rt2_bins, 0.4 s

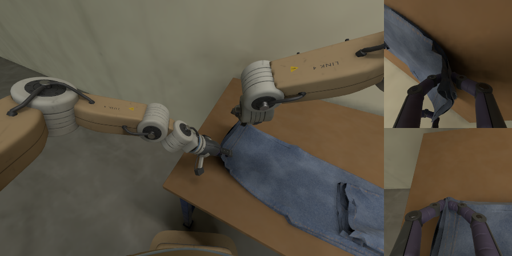R 533 -169 899, 63 -18 -76, -42 -90 -14, 0, tips 0 -11 145, 0 6 144. L 410 -98 828, 24 -66 -71, 34 74 -58, 2, tips 0 10 143, 0 -8 143. Base. Head 3 49. Camera 105 4 1318, 66 4 -75, 6 -100 0

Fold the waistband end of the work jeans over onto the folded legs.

0 128 126 130 136 126 128 255 128 128 128 128 127 127 123 127 139 133 125 128 255 128 128 128 128 128 128 128 128 128 128 128
